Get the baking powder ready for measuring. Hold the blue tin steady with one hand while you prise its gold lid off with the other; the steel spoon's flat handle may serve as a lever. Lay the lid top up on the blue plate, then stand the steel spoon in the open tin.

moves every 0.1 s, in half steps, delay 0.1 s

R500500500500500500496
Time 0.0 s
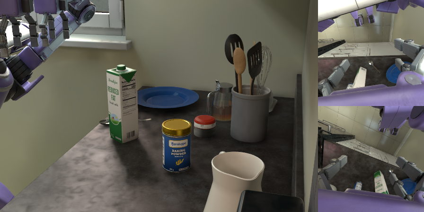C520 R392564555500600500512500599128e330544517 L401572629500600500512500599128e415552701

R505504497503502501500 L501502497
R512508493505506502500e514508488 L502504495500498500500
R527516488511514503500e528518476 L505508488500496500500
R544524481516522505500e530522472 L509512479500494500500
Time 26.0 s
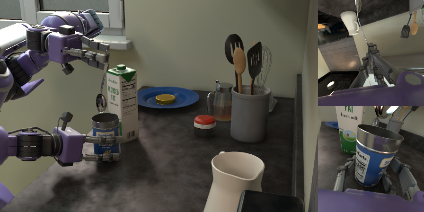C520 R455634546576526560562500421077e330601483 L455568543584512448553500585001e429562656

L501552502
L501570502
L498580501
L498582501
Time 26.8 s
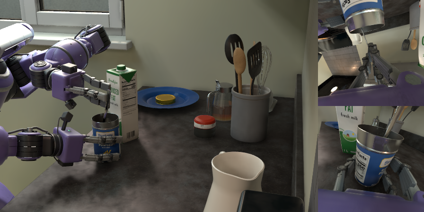C520 R455634546576526559562500421077e329601483 L455597544584512448553500585001e436576653

L498528501
L498522501
L500512500
hold
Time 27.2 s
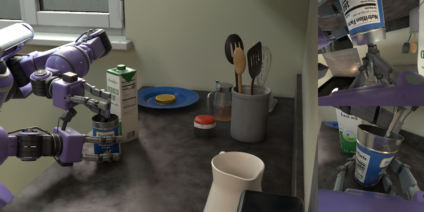C520 R455634546576526560562500421077e329601483 L455602544584512448553500585001e437579652

hold
R500500500500500500534 L502504499500500500518
hold
hold
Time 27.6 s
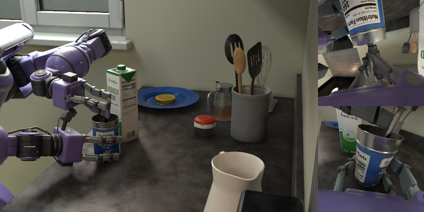C520 R455634546576526560562500421078e329601483 L455602544584512447553500585001e437579652

hold
hold
hold
hold
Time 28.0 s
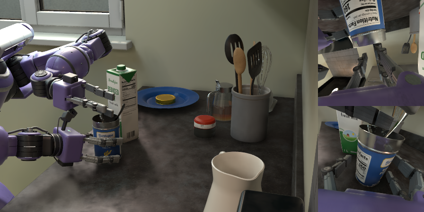C520 R455634546576526560562500421112e329601483 L455602544584512448553500585024e437579652

hold
R491500491 L489494506500500500540
R477498483 L476486515500500500540
R456494469 L458474527500500500540
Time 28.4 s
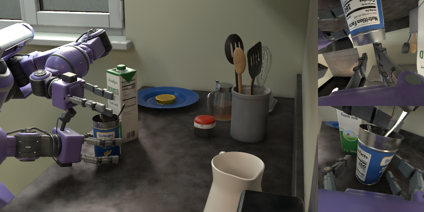C520 R451633543576526560562500421112e326602483 L451600546584512447553500585024e436578652

R441490457 L442464536500500500540
R437482450 L437456539500500500540
R441474454e428508514 L440456537500500500532
R458476468e445500511 L456466528
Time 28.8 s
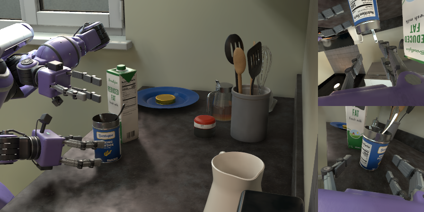C520 R440630534576526559561500421112e310606485 L439592553584512447553500585070e434570655

R474484482e472500508 L475478518
R491492491 L490492507
hold
hold
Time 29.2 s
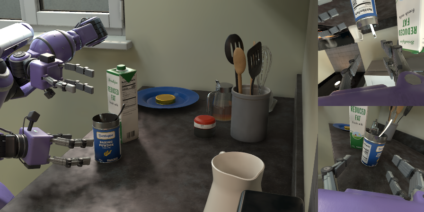C520 R436627531576526559562500421112e305605486 L436589556584512447553500585069e433568656

R500500500
hold
hold
hold
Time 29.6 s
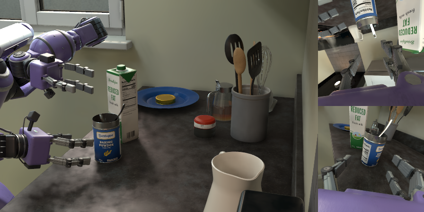C520 R436627531576526560562500421112e306606486 L436589556584512447553500585069e433568656

hold
hold
hold
hold
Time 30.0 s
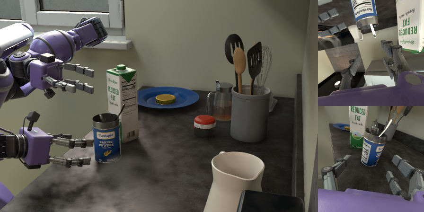C520 R436627531576526560562500421112e306606486 L436589556584512447553500585069e433568656

hold
hold
hold
hold
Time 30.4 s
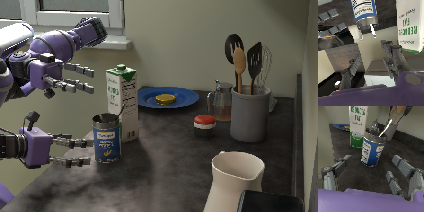C520 R436627531576526560562500421112e306606486 L436589556584512447553500585069e433568656

hold
hold
hold
hold
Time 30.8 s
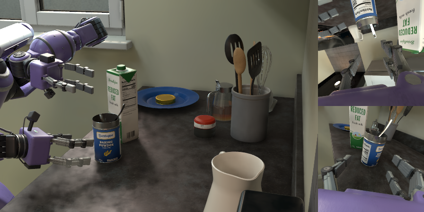C520 R436627531576526560562500421112e306606486 L436589556584512447553500585069e433568656

done
